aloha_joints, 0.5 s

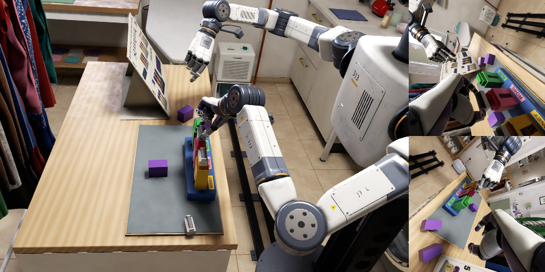R joints 68 71 -56 103 105 -68 -64, 541 -313 227, 37 -7 -93, 10 99 -3, 18, tips 15 24 124, 15 70 125, 7 43 74, -10 41 66, -22 39 60. L joints 64 20 -64 109 54 -69 -22, 522 -72 180, 49 -1 -87, 2 100 0, 26, tips 13 -19 124, 14 -74 125, 6 -45 63, -10 -43 56, -22 -42 51. Torso joints 739. Base. Camera 637 719 796, -12 -77 -62, -99 8 9
[1.111, 0.349, -1.116, 1.897, 0.944, -1.200, -0.385, 0.27, 0.013, -0.019, 0.124, 0.014, -0.074, 0.125, 0.006, -0.045, 0.063, -0.010, -0.043, 0.056, -0.022, -0.042, 0.051, 1.185, 1.238, -0.983, 1.800, 1.827, -1.181, -1.117, 0.19, 0.015, 0.024, 0.124, 0.015, 0.070, 0.125, 0.007, 0.043, 0.074, -0.010, 0.041, 0.066, -0.022, 0.039, 0.060, 0.739, 0.000, 0.000, 0.000]

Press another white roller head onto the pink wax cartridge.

[1.092, 0.355, -1.118, 1.894, 0.938, -1.180, -0.389, 0.11, 0.016, -0.047, 0.116, 0.018, -0.047, 0.117, 0.006, -0.045, 0.063, -0.010, -0.043, 0.056, -0.021, -0.042, 0.051, 1.185, 1.238, -0.983, 1.800, 1.827, -1.181, -1.117, 0.19, 0.015, 0.024, 0.124, 0.015, 0.070, 0.125, 0.006, 0.044, 0.074, -0.010, 0.041, 0.066, -0.021, 0.039, 0.060, 0.739, 0.000, 0.000, 0.000]
